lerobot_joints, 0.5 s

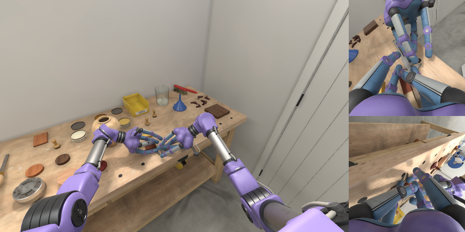R joints 22 22 82 105 -111 -16, 641 -231 28, 19 74 -65, 47 52 72, 0, tips 0 28 160, 32 5 190, -1 36 190, -31 4 189. L joints 56 -17 25 -157 98 166, 688 -195 54, -15 -87 -47, -96 0 30, 0, tips 0 -27 161, 32 -5 189, -1 -36 190, -37 -5 187. Camera 99 -36 667, 74 -34 -57, -41 -91 0
{"right_j1.pos": 22.1, "right_j2.pos": 21.8, "right_j3.pos": 82.4, "right_j4.pos": 105.3, "right_j5.pos": -111.4, "right_j6.pos": -16.1, "right_grip.pos": 0, "right_thumb_x.pos": 0.0, "right_thumb_y.pos": 28.3, "right_thumb_z.pos": 159.8, "right_index_x.pos": 32.3, "right_index_y.pos": 5.4, "right_index_z.pos": 189.8, "right_middle_x.pos": -0.9, "right_middle_y.pos": 36.4, "right_middle_z.pos": 190.1, "right_ring_x.pos": -31.4, "right_ring_y.pos": 3.8, "right_ring_z.pos": 189.0, "left_j1.pos": 56.0, "left_j2.pos": -17.2, "left_j3.pos": 25.2, "left_j4.pos": -156.9, "left_j5.pos": 97.5, "left_j6.pos": 166.1, "left_grip.pos": 0, "left_thumb_x.pos": 0.0, "left_thumb_y.pos": -27.3, "left_thumb_z.pos": 161.2, "left_index_x.pos": 32.3, "left_index_y.pos": -5.5, "left_index_z.pos": 189.0, "left_middle_x.pos": -0.9, "left_middle_y.pos": -35.7, "left_middle_z.pos": 190.1, "left_ring_x.pos": -36.6, "left_ring_y.pos": -5.3, "left_ring_z.pos": 186.8}

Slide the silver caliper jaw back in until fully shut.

{"right_j1.pos": 22.0, "right_j2.pos": 20.1, "right_j3.pos": 82.7, "right_j4.pos": 104.2, "right_j5.pos": -112.1, "right_j6.pos": -15.2, "right_grip.pos": 0, "right_thumb_x.pos": 0.0, "right_thumb_y.pos": 28.6, "right_thumb_z.pos": 159.5, "right_index_x.pos": 32.2, "right_index_y.pos": 5.4, "right_index_z.pos": 189.8, "right_middle_x.pos": -0.9, "right_middle_y.pos": 34.4, "right_middle_z.pos": 189.3, "right_ring_x.pos": -32.2, "right_ring_y.pos": -0.4, "right_ring_z.pos": 190.2, "left_j1.pos": 56.1, "left_j2.pos": -17.2, "left_j3.pos": 24.3, "left_j4.pos": -156.7, "left_j5.pos": 97.0, "left_j6.pos": 165.8, "left_grip.pos": 0, "left_thumb_x.pos": 0.0, "left_thumb_y.pos": -30.6, "left_thumb_z.pos": 158.8, "left_index_x.pos": 32.4, "left_index_y.pos": -5.5, "left_index_z.pos": 189.0, "left_middle_x.pos": -0.9, "left_middle_y.pos": -31.8, "left_middle_z.pos": 189.6, "left_ring_x.pos": -51.0, "left_ring_y.pos": -7.0, "left_ring_z.pos": 191.2}
